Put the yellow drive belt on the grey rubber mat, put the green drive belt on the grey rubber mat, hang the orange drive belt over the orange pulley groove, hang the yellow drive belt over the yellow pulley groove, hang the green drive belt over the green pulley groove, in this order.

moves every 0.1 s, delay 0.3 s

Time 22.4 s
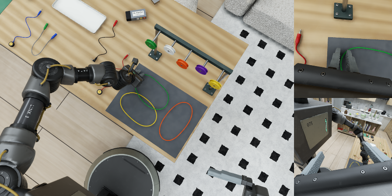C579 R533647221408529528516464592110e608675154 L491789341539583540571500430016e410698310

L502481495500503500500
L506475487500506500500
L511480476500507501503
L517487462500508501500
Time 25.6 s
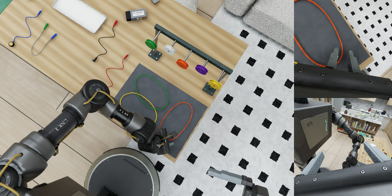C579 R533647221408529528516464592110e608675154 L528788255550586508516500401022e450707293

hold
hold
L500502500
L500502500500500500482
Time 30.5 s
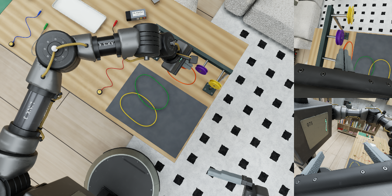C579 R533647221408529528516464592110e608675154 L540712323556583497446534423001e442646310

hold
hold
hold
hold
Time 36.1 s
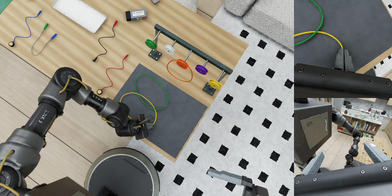C579 R532647221408529528516464592110e608675154 L503791273547587511522500402001e424705304

L495479509502504500500e496476514
L492460514503508500500
L489449516504510500500
L489443518505511499500
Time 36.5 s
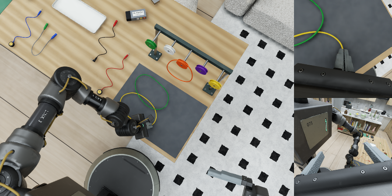C579 R533647221408529528516464592110e608675154 L503788274548587511520501402001e423703306

L488442519505511499500
L488442519505511499500
L488440519504512500500e481440515
L491440519504512500500e482440511
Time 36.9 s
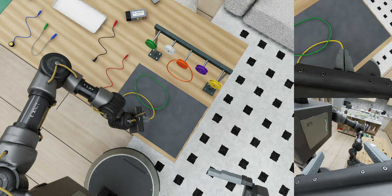C579 R533647221408529528516464592110e608675154 L499768281550586509507507400001e418687313

L495440519505512500500e484441508
L504442517505511499500e490447505
L514443515505511499500e500449501
L527448512504511500500e514452498
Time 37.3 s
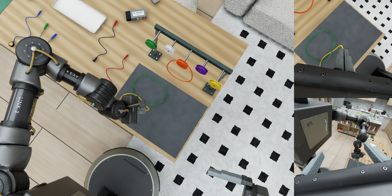C579 R533647221408529528516464592110e608675154 L495745288552585507492513401001e411667318

L539454509505512500500
L550464505505512500500
L557472503505511499500
L560478500504511499500
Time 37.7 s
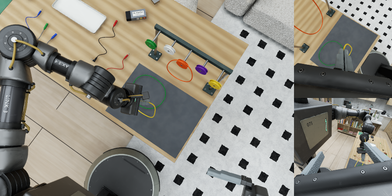C579 R532647221408529528516464592110e608675154 L503724293553585504478519404001e414651318

L561480499505511499500
L561481499505511499500
L561482499505511499500
L561482499505511498500
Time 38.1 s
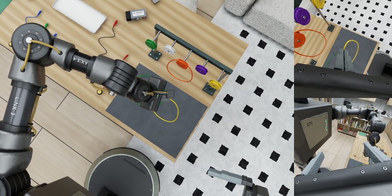C579 R533647221408529528516464592110e608675154 L525715293554584501464525410001e431645314

L560483501505511498500e548484474
L554487508504509499500
L547491516503507499500
L539495523502504499500
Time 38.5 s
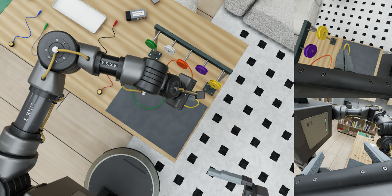C579 R533647221408529528516464592110e608675154 L548708293555583498452530418000e450641306

L530499527
L522505525
L517510519
L513514509
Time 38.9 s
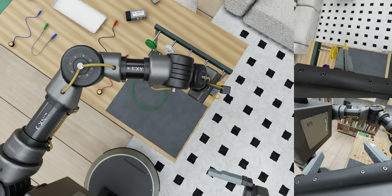C579 R533647221408529528516464592110e608675154 L564705299556583496446533422000e463641297

L511516501
L509514496
L507511495
L504507497
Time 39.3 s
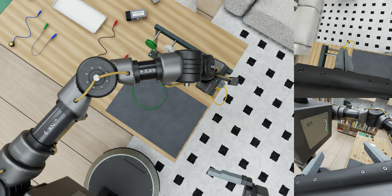C579 R533647221408529528516464592110e608675154 L569709304556583497446533422001e469645292

hold
hold
hold
hold
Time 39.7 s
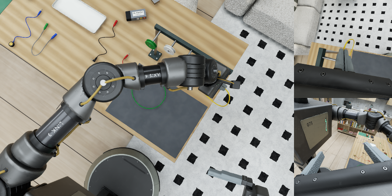C579 R533647221408529528516464592110e608675154 L571712302556583497447533422001e472647290

hold
L500501500500500500515
hold
hold
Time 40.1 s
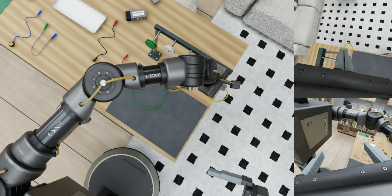C579 R533647221408529528516464592110e608675154 L571712302556583497447533422001e472647291

L500501499
hold
hold
hold
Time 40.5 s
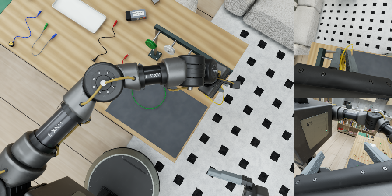C579 R533647221408529528516464592110e608675154 L571712302556583497447533422015e472647290

hold
hold
hold
hold
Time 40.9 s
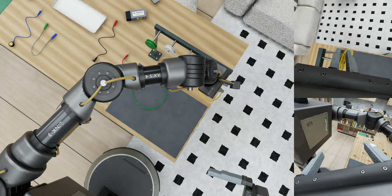C579 R533647221408529528516464592110e608675154 L571712302556583497447533422015e472647290

hold
hold
hold
hold
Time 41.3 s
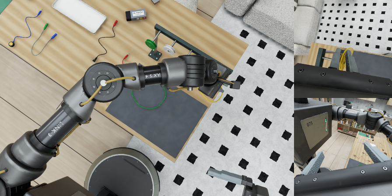C579 R533647221408529528516464592110e608675154 L571712302556583497447533422015e472647290

hold
hold
hold
hold
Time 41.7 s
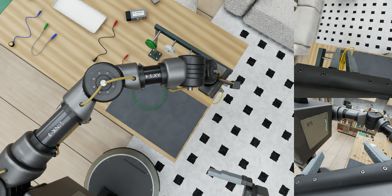C579 R533647221408529528516464592110e608675154 L571712302556583497447533422015e472647290

L496491495499497500500
L492483489498495500503
L486484480497492500500
L479496473497491500500
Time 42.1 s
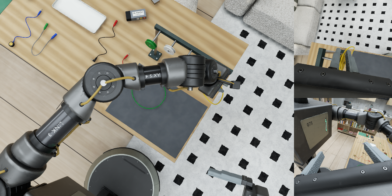C579 R533647221408529528516464592110e608675154 L571711302556583497447533422015e471646291

L470514470496488500500
L464528472495487500500
L460542482493485501500
L459548494493485501500
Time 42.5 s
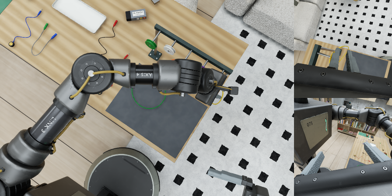C579 R533647221408529528516464592110e608675154 L564708293556583501457530415018e464643297

L459552503494485500500
L459553506494485500504
L460553506494485500500
L460553506494485500505
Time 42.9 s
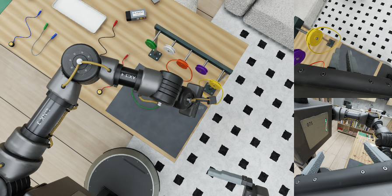C579 R533647221408529528516464592110e608675154 L549724289555583505475523406018e454654305

L460553506494485500500
L459553507494485500500
L460553507494485501500
L460553507494485501500e470531504
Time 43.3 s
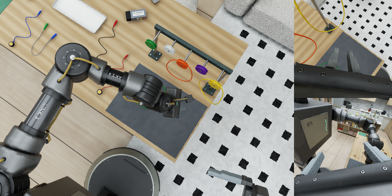C579 R533647221408529528516464592110e608675154 L534744292554584509494515401023e443669310

L462555507494485500503e471531501
L466557507494485500500
L474557505495486500500
L481555504495486500500
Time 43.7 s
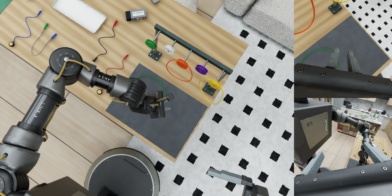C579 R533647221408529528516464592110e608675154 L521761294551585513511508401026e434679312

L490544503496489500500
L496532502497493500500
L500517501499497500500
L500508500
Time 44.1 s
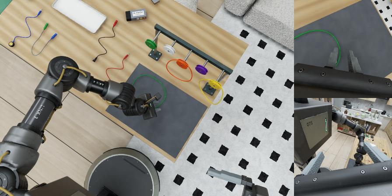C579 R532647221408529528516464592110e608675154 L511783296548586516530501405026e425696309

hold
hold
L500506500500500500495
L500511501500500500492
L500514501
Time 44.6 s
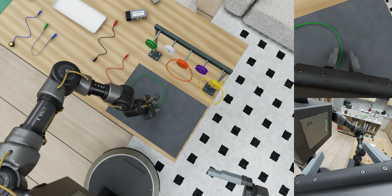C579 R533647221408529528516464592110e608675154 L511787297548586517533500406026e426699307

L500511501
L500507500
L500505500
hold
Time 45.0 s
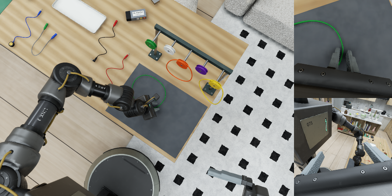C579 R533647221408529528516464592110e608675154 L511791297548586517533500406018e426701306

hold
hold
L500503500500500500482
hold
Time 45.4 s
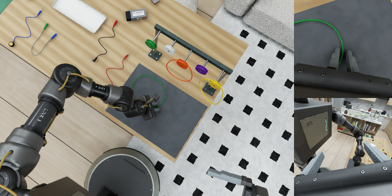C579 R532647221408529528516464592110e608675154 L511791297548586517533500406018e426701306

hold
hold
hold
hold
hold
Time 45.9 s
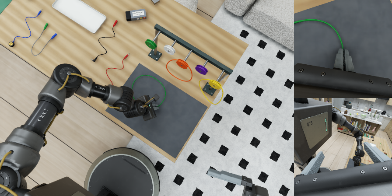C579 R532647221408529528516464592110e608675154 L511791297548586517533500406002e426701306

hold
L498493506501503500504
L496481512503507500500
L493464521505512500500
L490455525506515500500
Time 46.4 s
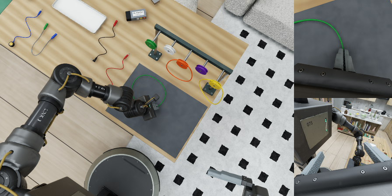C579 R532647221408529528516464592110e608675154 L511791297548586517533500405002e425701306

L488448528506517500500e478449521
L488447527506518500500
L489446528507518501500
L489446527507518501500
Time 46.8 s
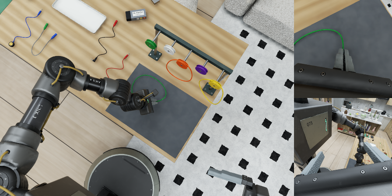C579 R533647221408529528516464592110e608675154 L508778304551585515518506402002e419688313

L490445526507518500500
L489445525506518500500
L490444525506518500500
L491443524506518500500
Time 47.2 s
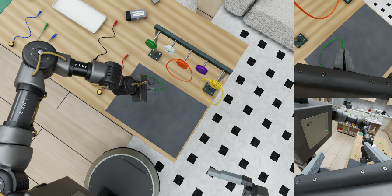C579 R533647221408529528516464592110e608675154 L504757315553584510495515401002e410671317

L492444522507518500500e485455499
L493442521507518501500
L493443521507518501500
L495444521507517501500
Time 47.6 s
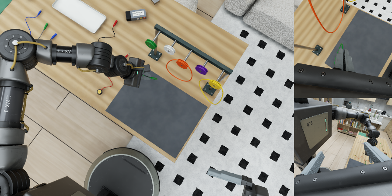C579 R532647221408529528516464592110e608675154 L500736324555583505472523407002e403656318

L500452525506515500500
L506462529504511500500
L513477532502507500500
L517491531
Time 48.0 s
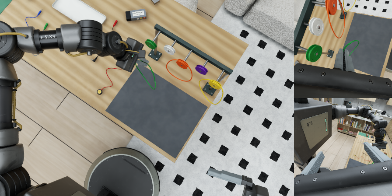C579 R533647221408529528516464592110e608675154 L498714332555583500452532418002e401643317

L519502526
L517508518
L513512508
L510515499
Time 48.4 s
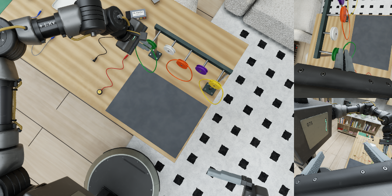C579 R533647221408529528516464592110e608675154 L503706343555583497445533423002e410640316

L508514495
L508511494
L506507496
hold
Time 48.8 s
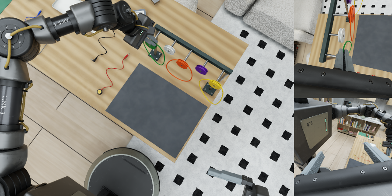C579 R533647221408529528516464592110e608675154 L508710346555584497445533423002e416643316

hold
hold
hold
hold
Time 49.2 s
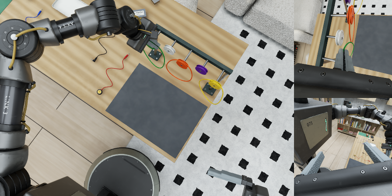C579 R533647221408529528516464592110e608675154 L510712344555583497445534423002e417644316

hold
hold
L500501500500500500513
hold
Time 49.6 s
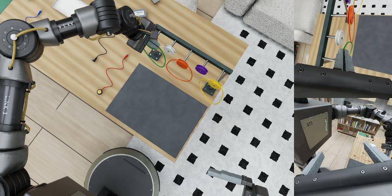C579 R532647221408529528516464592110e608675154 L510712344555583497445534423002e417644316

hold
hold
hold
hold
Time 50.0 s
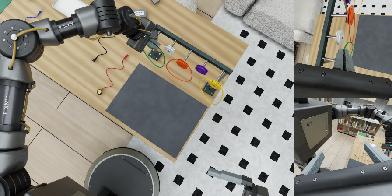C579 R533647221408529528516464592110e608675154 L510712344555583497445534423015e417644316

hold
hold
L498490497500500500506
L495480494500500500527
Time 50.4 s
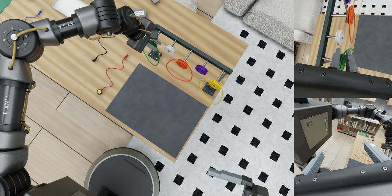C579 R533647221408529528516464592110e608675154 L510712344555583497445534423015e417644316

L490470485
L483470475500500500540
L476470464500500500532
L472474459500500500540e461478494
